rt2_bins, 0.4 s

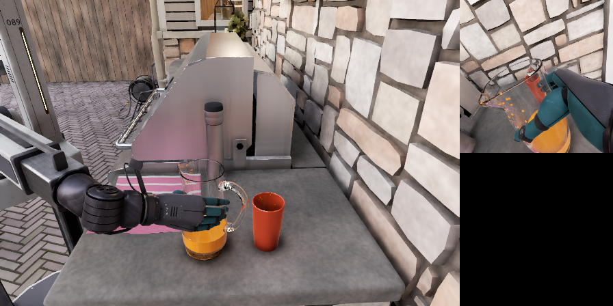R 675 283 154, -30 82 -48, 93 37 4, 93, tips 18 -15 121, 19 101 120, 2 99 122, -13 98 120, -28 91 103. Camera 1094 -80 564, -60 65 -46, 74 68 -1

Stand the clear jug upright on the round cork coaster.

0 127 127 125 128 128 128 23 128 128 128 128 128 128 128 128 128 128 128 128 128 128 128
